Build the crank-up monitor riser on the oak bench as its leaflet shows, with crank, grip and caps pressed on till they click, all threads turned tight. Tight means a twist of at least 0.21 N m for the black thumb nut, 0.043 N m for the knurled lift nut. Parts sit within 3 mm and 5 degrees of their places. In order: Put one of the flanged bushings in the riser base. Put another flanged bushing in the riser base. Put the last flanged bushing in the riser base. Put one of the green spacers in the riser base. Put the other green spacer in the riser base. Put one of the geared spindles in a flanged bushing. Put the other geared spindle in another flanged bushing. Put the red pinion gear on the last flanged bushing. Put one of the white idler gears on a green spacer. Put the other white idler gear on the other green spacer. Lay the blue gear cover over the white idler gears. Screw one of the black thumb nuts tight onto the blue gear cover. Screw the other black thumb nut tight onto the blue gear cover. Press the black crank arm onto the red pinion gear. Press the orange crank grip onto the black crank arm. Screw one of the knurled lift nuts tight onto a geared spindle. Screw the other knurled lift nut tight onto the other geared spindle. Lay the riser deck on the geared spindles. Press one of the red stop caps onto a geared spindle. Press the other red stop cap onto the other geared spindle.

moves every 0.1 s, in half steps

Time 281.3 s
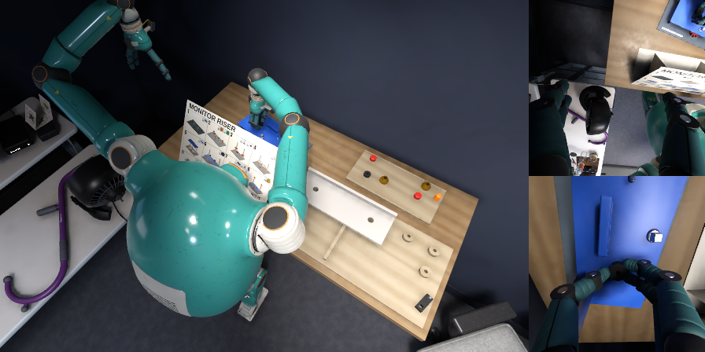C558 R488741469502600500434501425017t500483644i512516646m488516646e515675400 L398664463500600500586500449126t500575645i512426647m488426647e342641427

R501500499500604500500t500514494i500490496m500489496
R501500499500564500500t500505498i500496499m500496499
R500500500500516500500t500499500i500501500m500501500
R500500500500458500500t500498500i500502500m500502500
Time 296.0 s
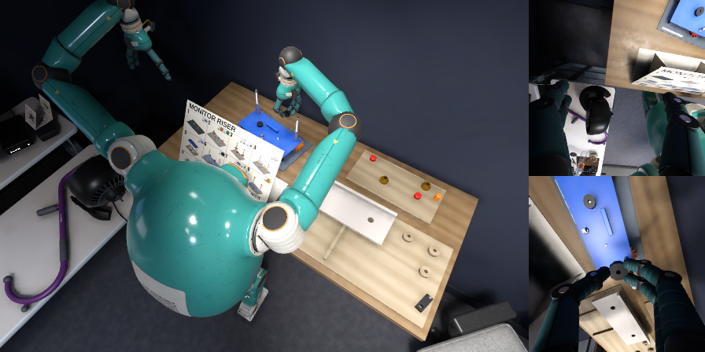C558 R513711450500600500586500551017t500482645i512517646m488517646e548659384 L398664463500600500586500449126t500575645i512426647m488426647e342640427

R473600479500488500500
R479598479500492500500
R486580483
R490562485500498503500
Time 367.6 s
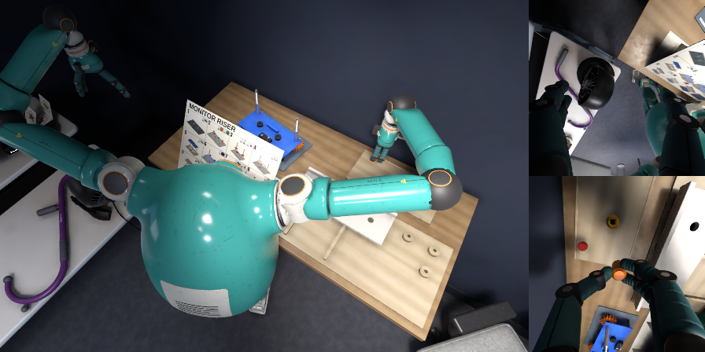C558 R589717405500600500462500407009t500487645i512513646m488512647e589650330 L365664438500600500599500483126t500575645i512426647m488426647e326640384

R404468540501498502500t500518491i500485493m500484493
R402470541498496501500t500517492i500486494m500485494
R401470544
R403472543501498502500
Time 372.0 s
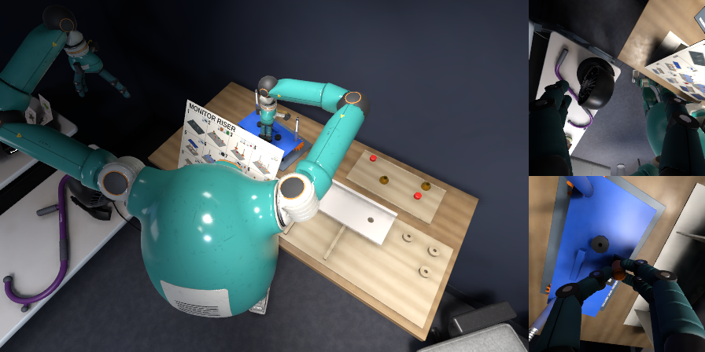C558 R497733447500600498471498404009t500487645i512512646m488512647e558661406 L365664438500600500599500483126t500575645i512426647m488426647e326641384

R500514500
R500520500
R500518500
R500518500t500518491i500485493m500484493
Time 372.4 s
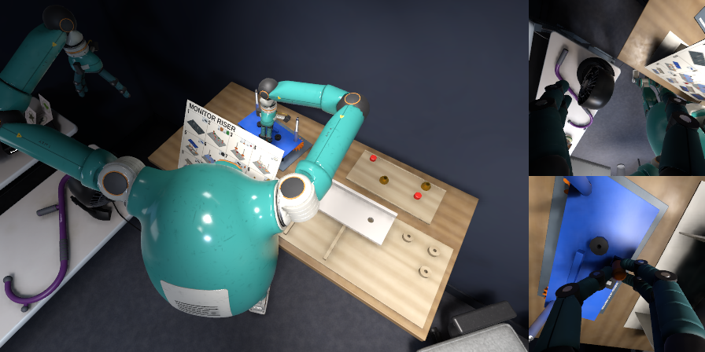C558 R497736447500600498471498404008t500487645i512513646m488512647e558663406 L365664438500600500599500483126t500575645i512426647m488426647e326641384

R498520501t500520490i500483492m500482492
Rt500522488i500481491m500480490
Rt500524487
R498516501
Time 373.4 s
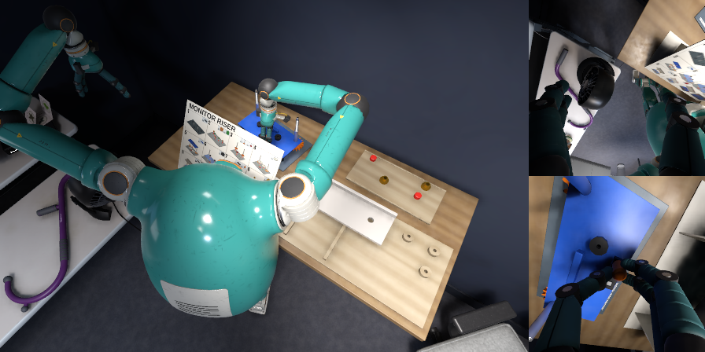C558 R497736447500600498471498404008t500488644i512513646m488513646e558663407 L365664438500600500599500483126t500575645i512426647m488426647e326641385

R500494500500500500500
R500496500t500518491i500484494m500483493
Rt500519491
Rt500521489i500482493m500481492
Rt500527484i500477489m500476488
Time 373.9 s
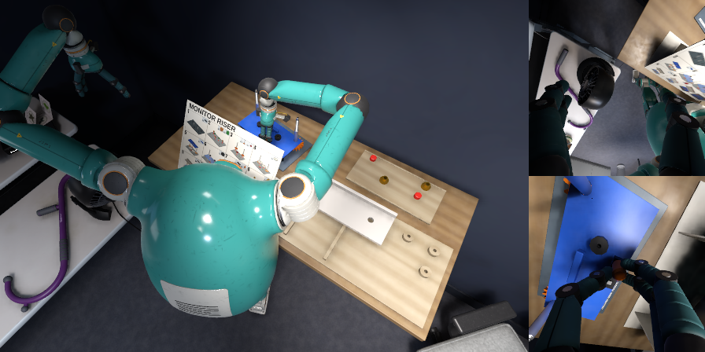C558 R497735447500600498471498404008t500487645i512513646m488512647e557663407 L365664438500600500599500483126t500575645i512426647m488426647e326641384

R500502500t500533478i500472486m500471485
R500504500t500527485i500478490m500478489
Rt500509496i500493497m500492497
Rt500499500i500501500m500501500
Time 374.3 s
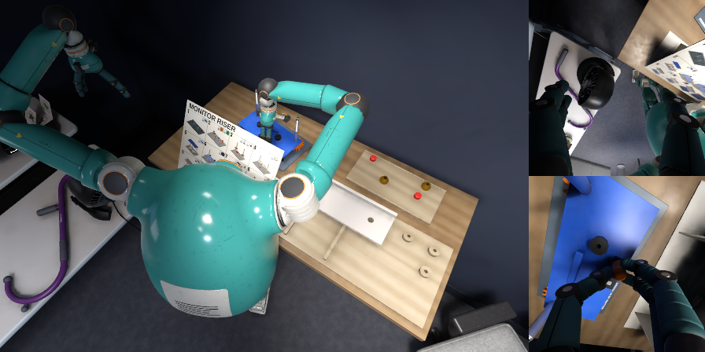C558 R497736447500600498471498404008t500487644i512513646m488512647e557663407 L365664438500600500599500483126t500575645i512426647m488426647e326641384

Rt500497500i500502500m500502500
R500502500t500497500i500503500m500503500
Rt500496500i500504500m500504500
hold
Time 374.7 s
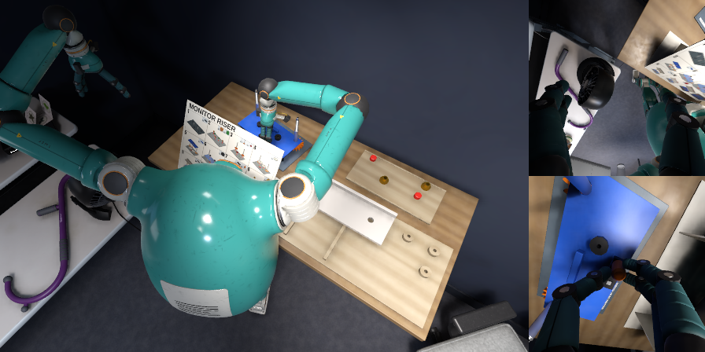C558 R497736447500600498471498404016t500483645i512516646m488516647e557663407 L365664438500600500599500483126t500575645i512426647m488426647e326641384

Rt500499500m500503500
Rt500499500m500502500
Rt500499501
Rt500498501
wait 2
R500476500t500499500i500501500m500501500e498480496
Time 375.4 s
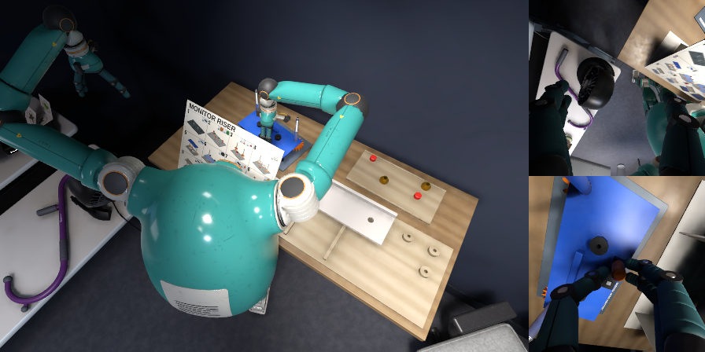C558 R497736447500600498471498404021t500480646i512518646m488519647e557663407 L365664438500600500599500483126t500575645i512426647m488426647e326641384

R504450498500498500500
R514428491500494500500
R527422481500488500500
R548426467500478500500
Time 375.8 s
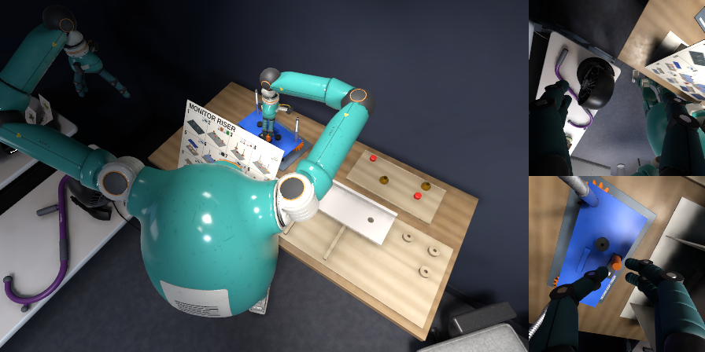C558 R499722445500600498475498403023t500479646i512519646m488520647e560655403 L365664438500600500599500483126t500575645i512426647m488426647e326640384

R568440451500470500500
R581460442500464500500
R587476440500462500500
R589490439499462498500
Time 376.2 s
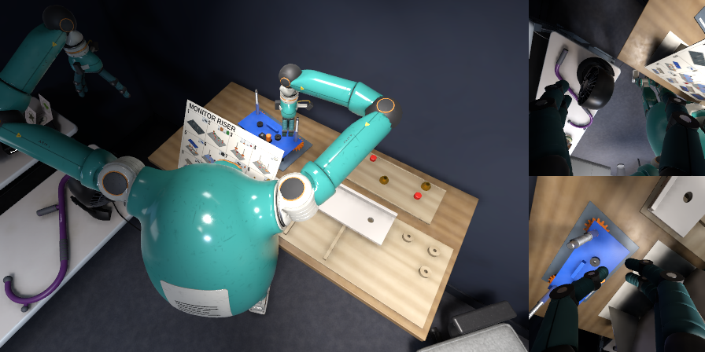C558 R514713435500600498497498400023t500479646i512519646m488520647e574651387 L365664438500600500599500483126t500575645i512426647m488426647e326640384

R589498441499460498500
R589504441499460498500e550498404
R592510442500460500500e544498396
R593514444500460500500e535498395
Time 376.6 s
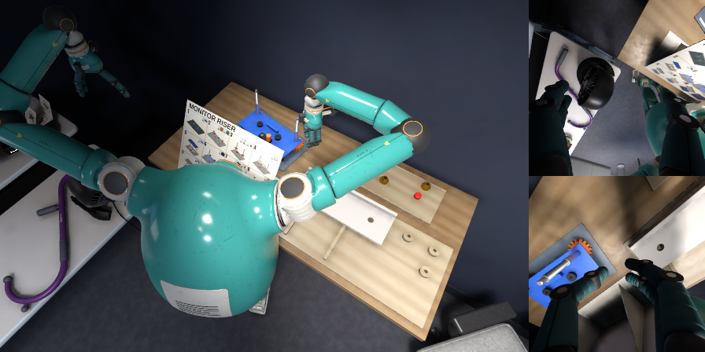C558 R535713420501600498529498404023t500479646i512519646m488520647e585651366 L365664438500600500599500483126t500575645i512426647m488426647e326641385

R593516444499460498500
R592522446499458498500
R593526448499458498500
R594528452499460498500
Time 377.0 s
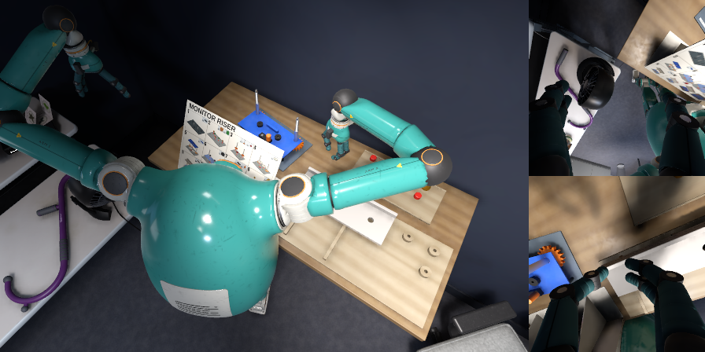C558 R555718408502600498557498418023t500479646i512519646m488520647e589651344 L365664438500600500599500483126t500575645i512426647m488426647e326640384

R593530454500460500500
R593532457500462500500
R594534461501462497500
R597538466501460497500
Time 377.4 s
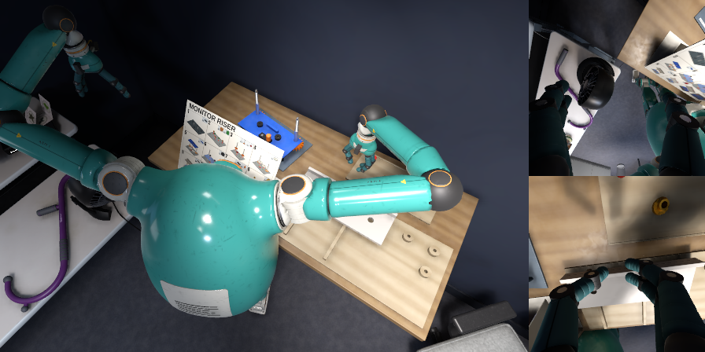C558 R573724400502600498575497434023t500479646i512519646m488520647e588649328 L365664438500600500599500483126t500575645i512426647m488426647e326640384

R597540471499462498500
R595544482499464498500
R594548494499466498500
R580546511501472497500
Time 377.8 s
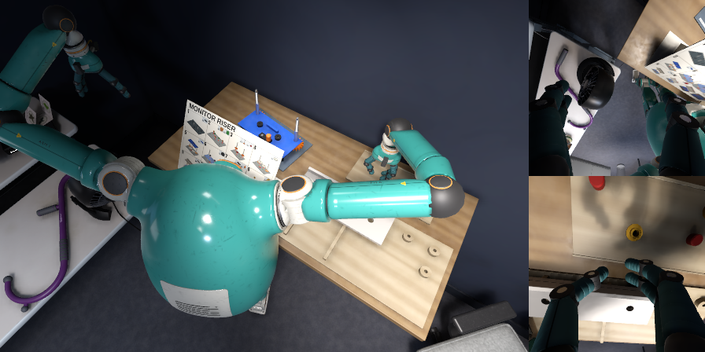C558 R596734394503600498592497460023t500479646i512519646m488520647e588649326 L365664438500600500599500483126t500575645i512426647m488426647e326640384

R564540523501480497500
R539528528
R520518524500496500500
R509506514
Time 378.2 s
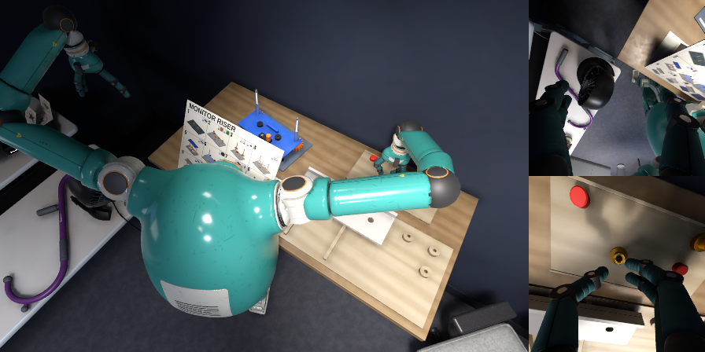C558 R606741399503600499595497469023t500479646i512519646m488520647e590653333 L365664438500600500599500483126t500575645i512426647m488426647e326640384

R503502505
hold
hold
hold
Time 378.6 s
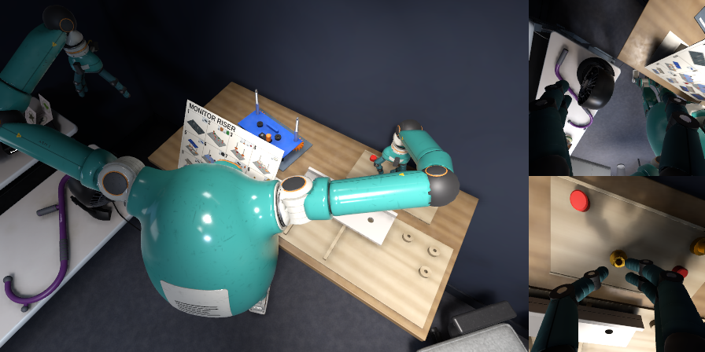C558 R606741400503600499595497469023t500479646i512519646m488520647e590653334 L365664438500600500599500483126t500575645i512426647m488426647e326640384

R504518500
R506536499
R504538500
R503530501
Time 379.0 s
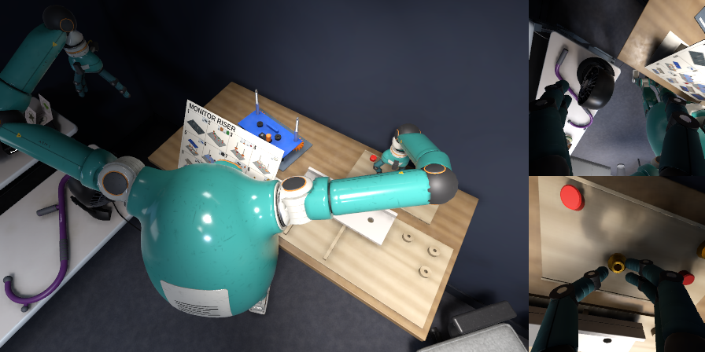C558 R607747400503600499595497469023t500479646i512519646m488520647e590654336 L365664438500600500599500483126t500575645i512426647m488426647e326640384

R500522500
R500512500
R500506500
hold
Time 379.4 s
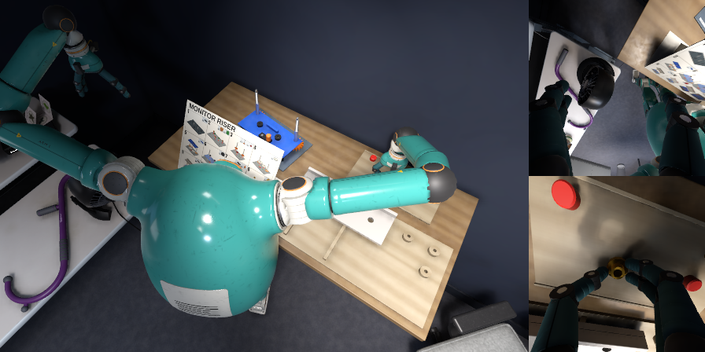C558 R607750400503600499595497469023t500479646i512519646m488520647e591655337 L365664438500600500599500483126t500575645i512426647m488426647e326640384

hold
Rt500505500i500496500m500495500
Ri500495500m500494500
Rt500505500m500494500
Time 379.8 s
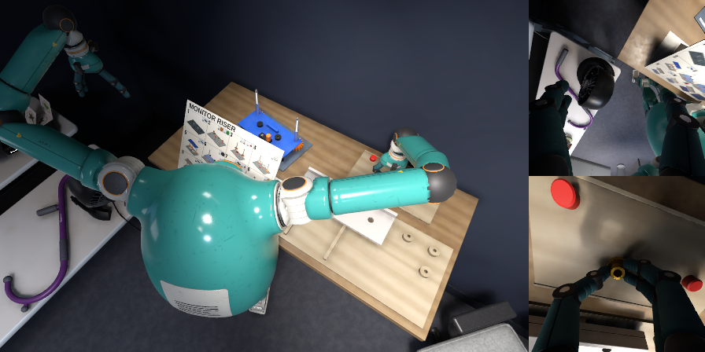C558 R607750400503600499595497469016t500483646i512516647m488516647e591655337 L365664438500600500599500483126t500575645i512426647m488426647e326640384

Rt500505500i500495500m500499500
Rt500504498i500498499m500496498
R500500500t500508497i500494498m500493497
Rt500512494i500491496m500489495
Rt500513494i500490496m500488495
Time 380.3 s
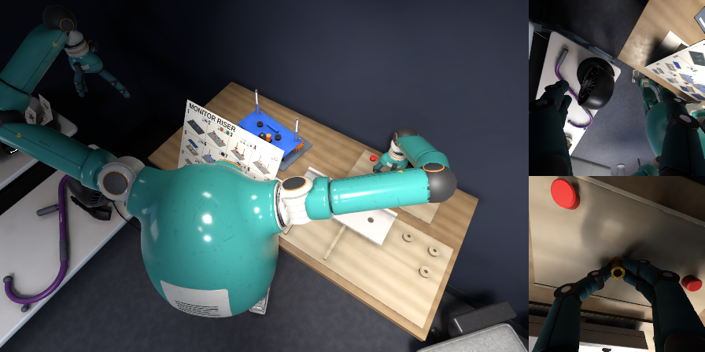C558 R607750400503600499595496469014t500485645i512516647m488516647e591655337 L365664438500600500599500483126t500575645i512426647m488426647e326640384

hold
Ri500495499m500486495
Rt500511496
hold
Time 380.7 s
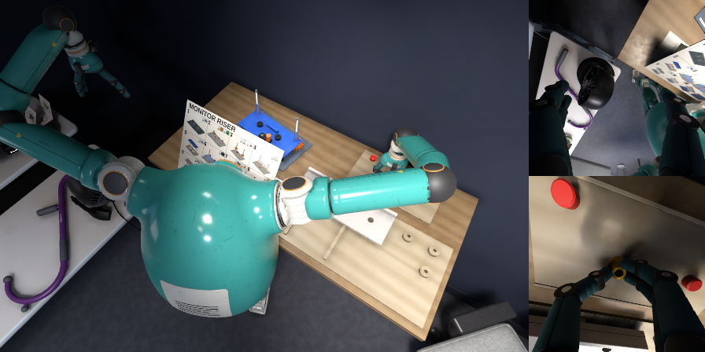C558 R607750400503600499595497469011t500486644i512513646m488517647e591655337 L365664438500600500599500483126t500575645i512426647m488426647e326640384

hold
R500488500
R495474504
R481464520500496500500
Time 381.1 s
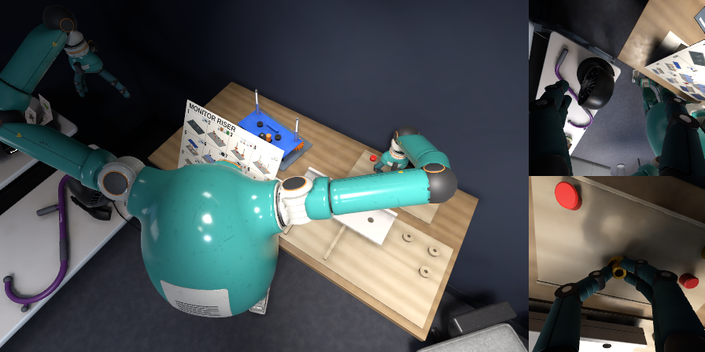C558 R607748400503600499595496469011t500487645i512513646m488517648e590655336 L365664438500600500599500483126t500575645i512426647m488426647e326640384

R462460537500490500500
R445458557500486500500
R433458569498484501500
R426460574498482501500e497502556
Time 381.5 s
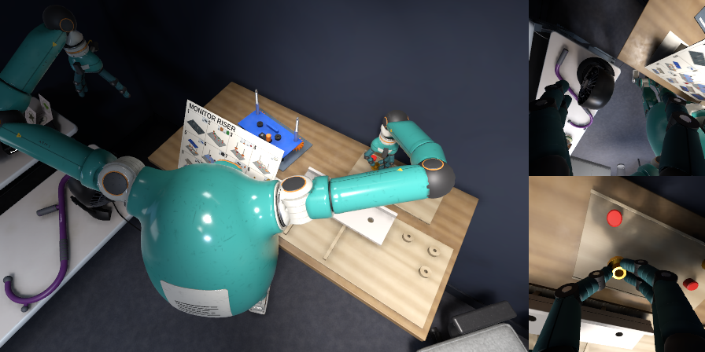C558 R598740409503600499597496476011t500487645i512513646m488517648e591655342 L365664438500600500599500483126t500575645i512426647m488426647e326640384

R425462572501482502500i500494498m500485494
R424462573501482502500
R424466568499482503500
R424464573501482502500
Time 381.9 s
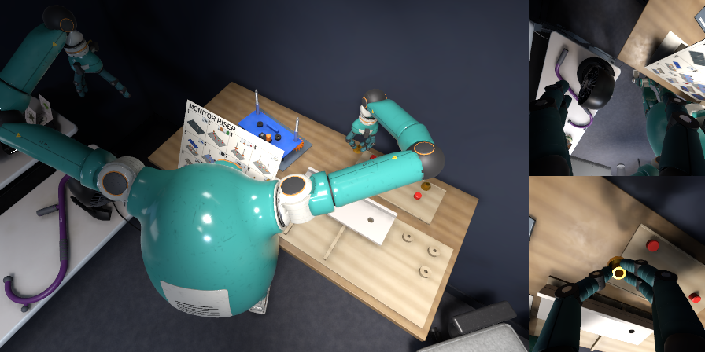C558 R580730427502600499600497492011t500487645i512513646m488517648e589656355 L365664438500600500599500483126t500575645i512426647m488426647e326640384

R425466570500482500500
R423466571500482500500e474494578
R424468568501482502500
R422468569501480502500
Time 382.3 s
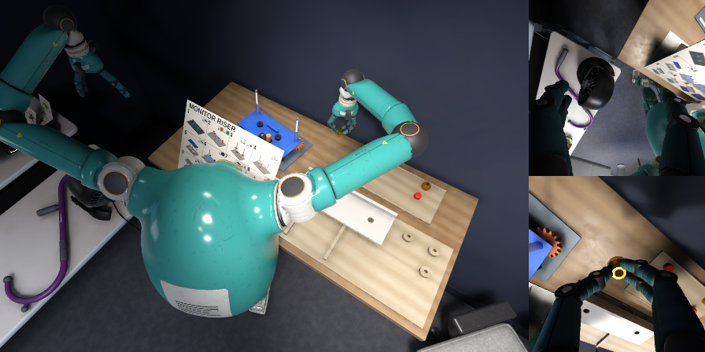C558 R566724441502600499600498503011t500487645i512513646m488517648e584655372 L365664438500600500599500483126t500575645i512426647m488426647e326641385

R420466570501480502500
R421470567500482500500
R417470567500482500500
R418470567501482502500
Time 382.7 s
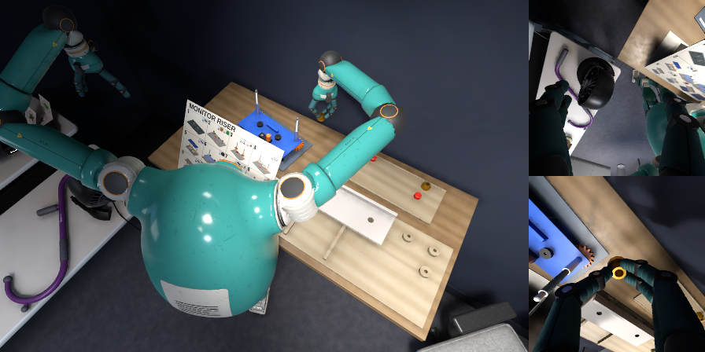C558 R546716457502600499598498519011t500487645i512513646m488517648e574655389 L365664438500600500599500483126t500575645i512426647m488426647e326641385

R418470565501482502500
R417470563500482500500
R412470563500482500500e418490565
R413472560501482502500e415490559
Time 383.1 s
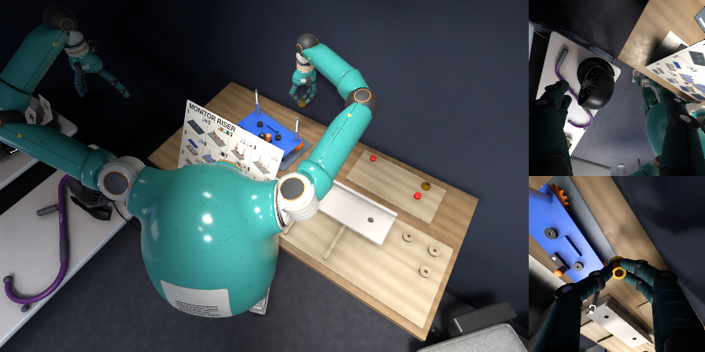C558 R528710471501600499595499532011t500487645i512513646m488517648e559654404 L365664438500600500599500483126t500575645i512426647m488426647e326641384

R410472557503480501500t500510496i500495498m500484493e409492556
R410478553502480499500
R406474548503482501500
R400480537501482502500
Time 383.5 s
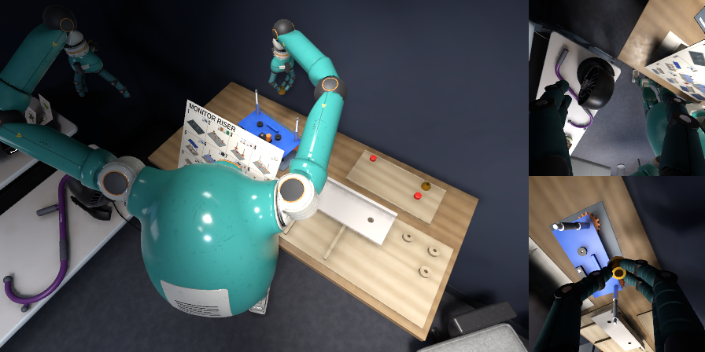C558 R511705482501600500590500544011t500486645i512512646m488517648e538653415 L365664438500600500599500483126t500575645i512426647m488426647e326640384

R403486523500484500500
R418492505502488499500
R441500488502492499500
R465502481
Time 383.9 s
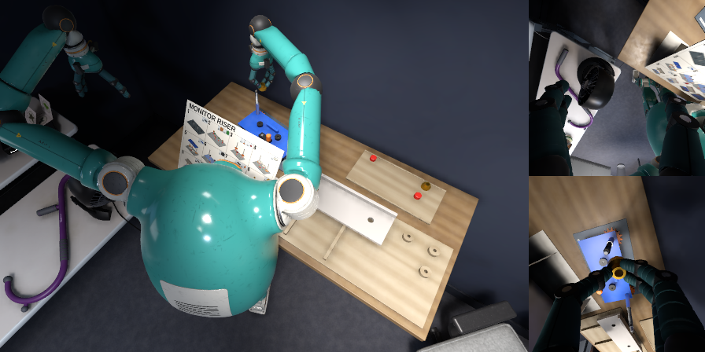C558 R490703484501600500584500554011t500486645i512512646m488517647e524653418 L365664438500600500599500483126t500575645i512426647m488426647e326640384

R484502485
R495502494
hold
hold
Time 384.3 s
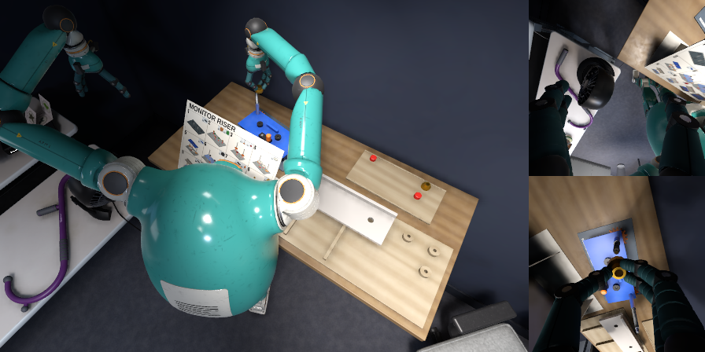C558 R488703483500600500584499554011t500486645i512512646m488517647e525653418 L365664438500600500599500483126t500575645i512426647m488426647e326641384

hold
hold
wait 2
R487504515499500489500
R477508526501500479500
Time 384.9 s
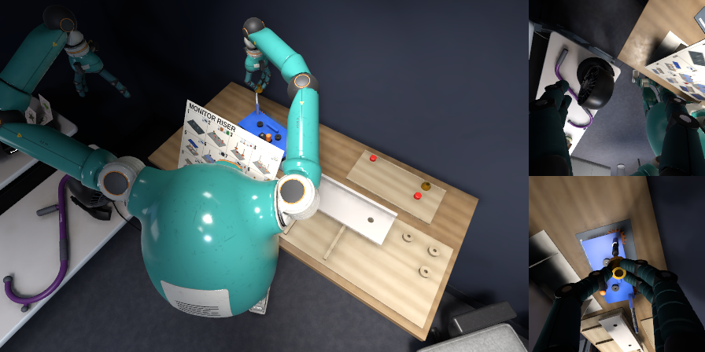C558 R487704485505600500584496554011t500486645i512512646m488517647e522653419 L365664438500600500599500483126t500575645i512426647m488426647e326641384

R476508520501498484500
R489508510501500493500i500496499m500483493
R501508502
R503510501
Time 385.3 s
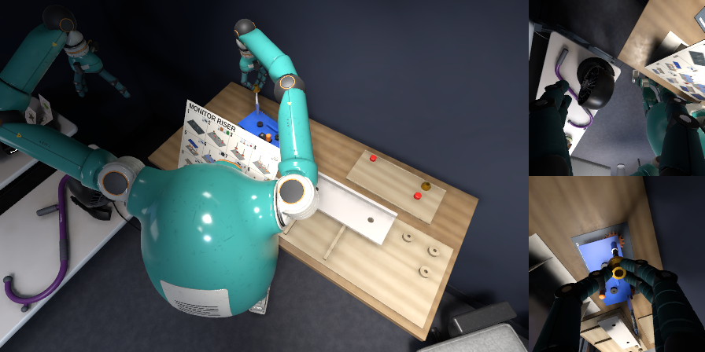C558 R485705486510599501584491554011t500486645i512513646m488517648e512655420 L365664438500600500599500483126t500575645i512426647m488426647e326641384

R501512502
R498512501
R499508498
R502506499
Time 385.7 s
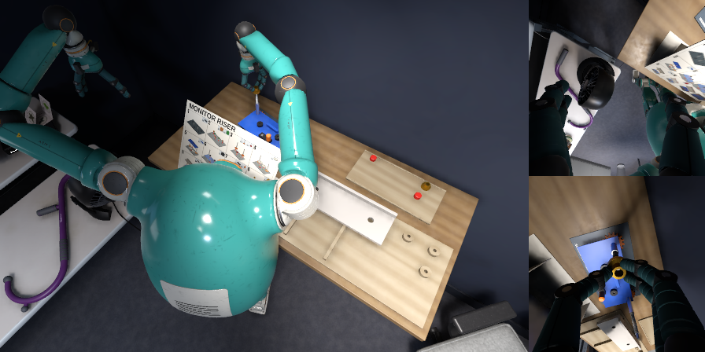C558 R485708487511599501584491554011t500486645i512513646m488517648e513656420 L365664438500600500599500483126t500575645i512426647m488426647e326641384

R500506500
Rt500511496i500493498m500490497
R500504500
hold
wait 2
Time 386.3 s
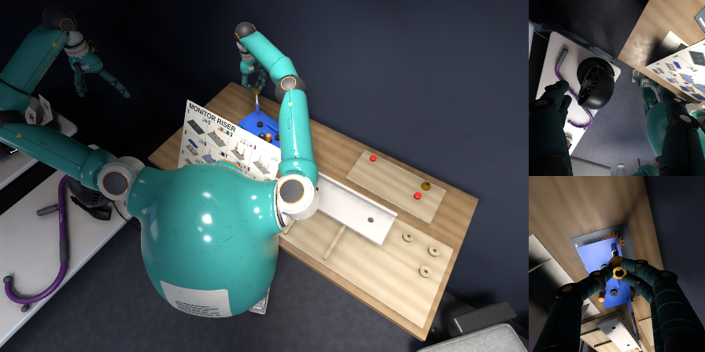C558 R485708487510599501584491554009t500487645i512513646m488514647e513656420 L365664438500600500599500483126t500575645i512426647m488426647e326640384

R501506502500544500500
R500508504500588500500
R500508504499608498500
R500508504499606498500
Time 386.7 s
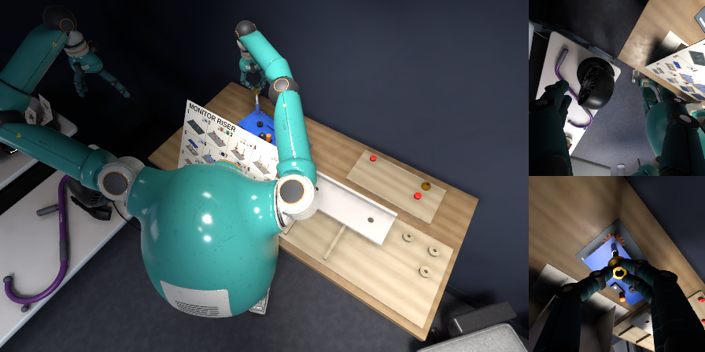C558 R485708487510599497599490506009t500487645i512513646m488514647e506658420 L365664438500600500599500483126t500575645i512426647m488426647e326640384

R503508505500586500500
R503508503500566500500
R502508499500554500500
R501508497500540500500
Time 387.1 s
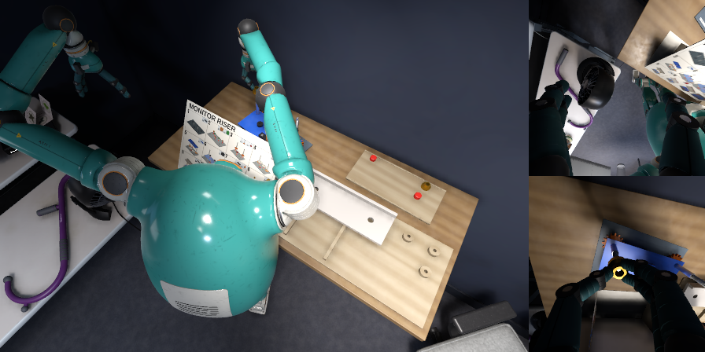C558 R485708487507600493589491454009t500487645i512513646m488514647e498661419 L365664438500600500599500483126t500575645i512426647m488426647e326640384

R502506499500520500500e494506501
hold
hold
hold
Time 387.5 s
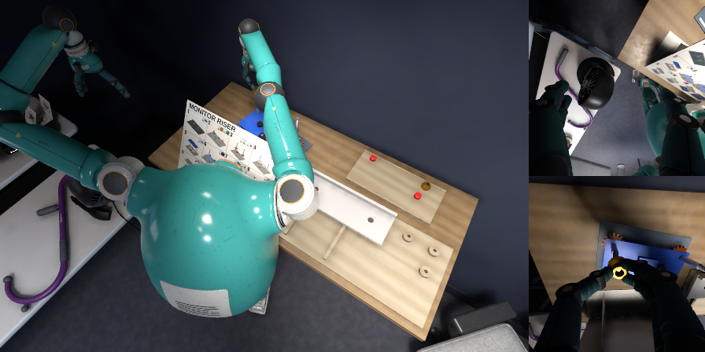C558 R485708487506600493584491447009t500487645i512513646m488514647e497661419 L365664438500600500599500483126t500575645i512426647m488426647e326640384

R502508499500540500500e498504501
R502508499500580500500e505504502
R502508499500602500500e512504503
R503508501498608501500e512504503
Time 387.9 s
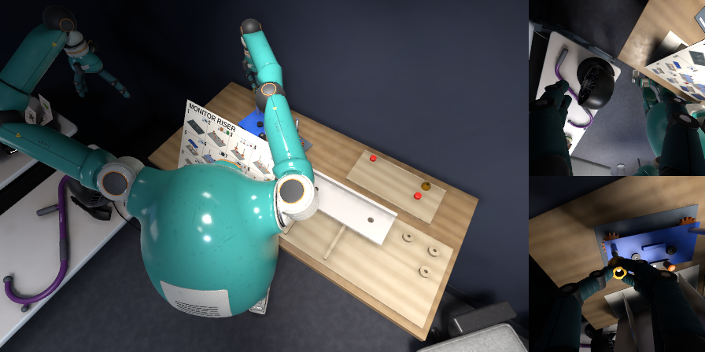C558 R485708487503600492559491420009t500487645i512513646m488514647e498661419 L365664438500600500599500483126t500575645i512426647m488426647e326640384

R504508505498608501500e521500503
R503508505498602501500e547494507
R503508503500602500500
R503508501500606500500
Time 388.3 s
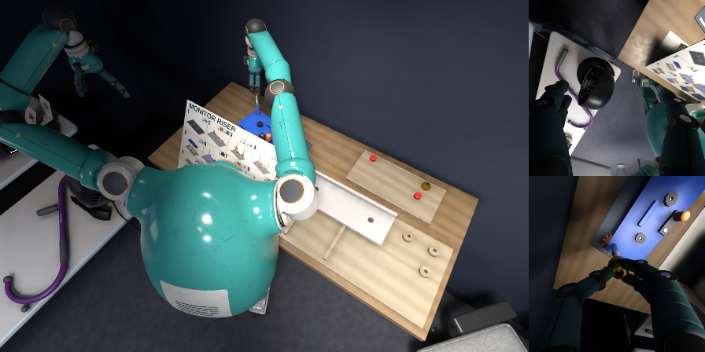C558 R485709488497600492486492401009t500487645i512513646m488514647e507659420 L365664438500600500599500483126t500575645i512426647m488426647e326640384

R502506499500610500500
R502506499500614500500
R504506498501612502500
R503506497501612502500
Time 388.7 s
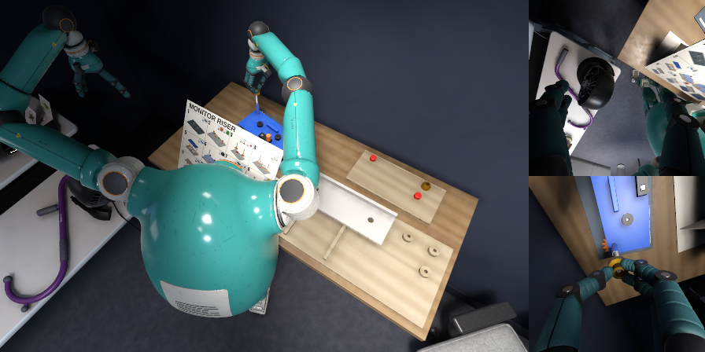C558 R486709487493600499414494450009t500487645i512513646m488514647e519656419 L365664438500600500599500483126t500575645i512426647m488426647e326640384

R503506497500614500500
R501506497500612500500
R501506497500612500500
R501508497500612500500
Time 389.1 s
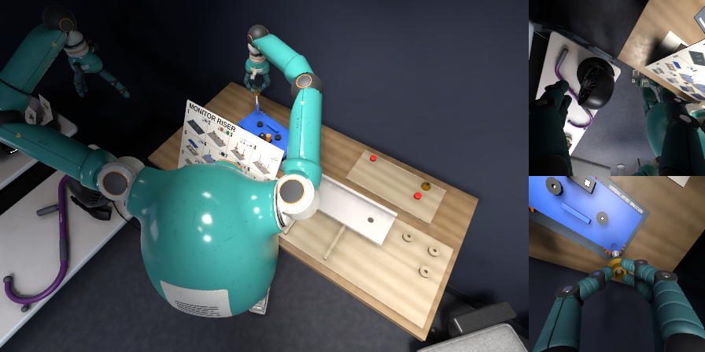C558 R486710487495600506405494529009t500487645i512513646m488514647e525653418 L365664438500600500599500483126t500575645i512426647m488426647e326640384

R501506497500592500500
R500506500500550500500
hold
hold
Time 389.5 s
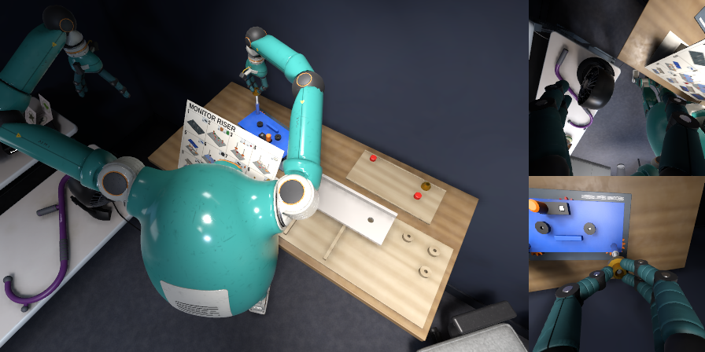C558 R486710487498600508425493566009t500487645i512513646m488514647e525651417 L365664438500600500599500483126t500575645i512426647m488426647e326640384

hold
R500500500
hold
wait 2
R503504501t500507497i500496498m500494497
